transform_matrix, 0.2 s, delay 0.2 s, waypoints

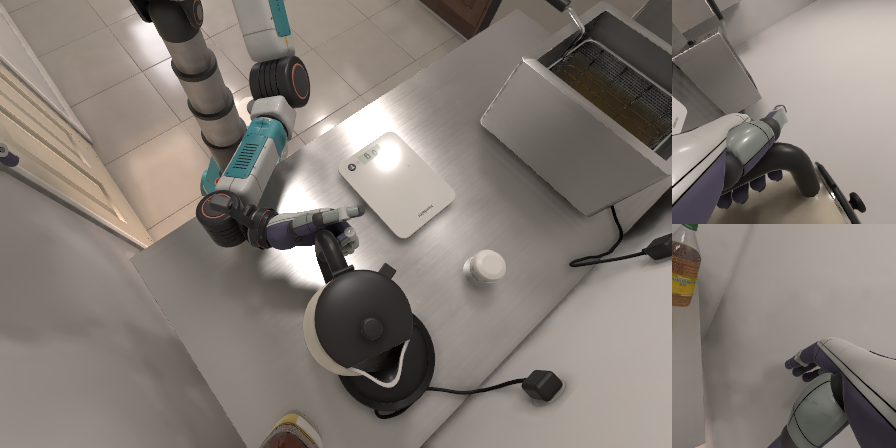R 600 46 302, 0 0 -100, 100 0 0, 93, tips 15 -10 122, 21 103 119, 4 105 123, -13 105 119, -28 101 98. L 602 468 213, 73 65 22, 67 -75 -2, 0, tips 54 -100 78, 21 -38 84, 5 -37 77, -11 -33 71, -27 -36 67. Camera 721 447 666, -36 0 -93, -10 99 4
right matrix: 0.001 1.000 -0.002 0.600 1.000 -0.001 -0.001 0.046 -0.001 -0.002 -1.000 0.302; gripper: 0.093; thumb: 0.015 -0.010 0.122; index: 0.021 0.103 0.119; middle: 0.004 0.105 0.123; ring: -0.013 0.105 0.119; little: -0.028 0.101 0.098
left matrix: -0.156 0.665 0.730 0.602 -0.163 -0.746 0.645 0.468 0.974 -0.018 0.224 0.213; gripper: 0.000; thumb: 0.054 -0.100 0.078; index: 0.021 -0.038 0.084; middle: 0.005 -0.037 0.077; ring: -0.011 -0.033 0.071; little: -0.027 -0.036 0.067

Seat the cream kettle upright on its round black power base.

right matrix: 0.001 1.000 -0.001 0.599 1.000 -0.001 -0.001 0.044 -0.001 -0.001 -1.000 0.303
left matrix: -0.176 0.665 0.726 0.626 -0.166 -0.747 0.644 0.536 0.970 -0.007 0.241 0.215; thumb: 0.056 -0.099 0.078; index: 0.021 -0.037 0.078; middle: 0.005 -0.035 0.071; ring: -0.011 -0.034 0.068; little: -0.027 -0.036 0.065
